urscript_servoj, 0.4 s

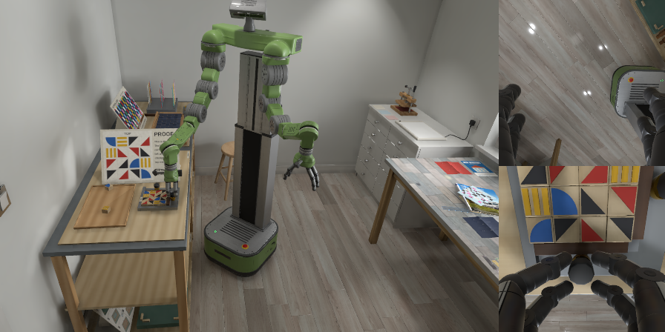R joints -16 31 17 34 150 98 -55, 595 -53 63, 0 0 -100, -76 -65 0, 20, tips 19 -18 146, 18 18 147, -18 18 146, -18 -18 147. L joints 52 -10 69 56 116 152 155, 346 533 244, 0 0 -100, 0 -100 0, 126, tips 18 74 147, 18 -74 147, -18 -74 147, -18 74 147. Torso joints 839. Base. Camera 1626 1038 1094, -74 -45 -50, -55 83 5
servoj([-0.2722, 0.5405, 0.2910, 0.5955, 2.6233, 1.7083, -0.9608]) # right
rq_move(215) # right
set_thumb([0.019, -0.018, 0.146]) # right
set_index([0.018, 0.018, 0.147]) # right
set_middle([-0.018, 0.018, 0.146]) # right
set_ring([-0.018, -0.018, 0.147]) # right
servoj([0.9021, -0.1755, 1.2017, 0.9698, 2.0320, 2.6551, 2.7005]) # left
rq_move(0) # left
set_thumb([0.018, 0.074, 0.147]) # left
set_index([0.018, -0.074, 0.147]) # left
set_middle([-0.018, -0.074, 0.147]) # left
set_ring([-0.018, 0.074, 0.147]) # left
set_torso([0.839])
set_base([0.000, 0.000, 0.0000])

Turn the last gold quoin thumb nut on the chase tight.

servoj([-0.2742, 0.5359, 0.3474, 0.5145, 2.6355, 1.6751, -1.8997]) # right
rq_move(235) # right
set_thumb([0.019, -0.013, 0.146]) # right
set_index([0.018, 0.013, 0.147]) # right
set_middle([-0.018, 0.013, 0.146]) # right
set_ring([-0.018, -0.013, 0.147]) # right
